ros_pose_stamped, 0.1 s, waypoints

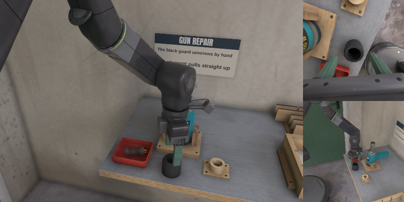R 422 -453 79, 0 0 -100, -100 -5 0, 76. Camera -99 -324 539, 87 -11 -49, -12 -99 1
pose: {position: {x: 0.4221, y: -0.4535, z: 0.0786}, orientation: {x: 0.726, y: -0.688, z: 0.002, w: 0.001}}
gripper: {position: 0.0762}

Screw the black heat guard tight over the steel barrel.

pose: {position: {x: 0.4209, y: -0.4538, z: 0.0786}, orientation: {x: 0.726, y: -0.688, z: -0.001, w: 0.002}}
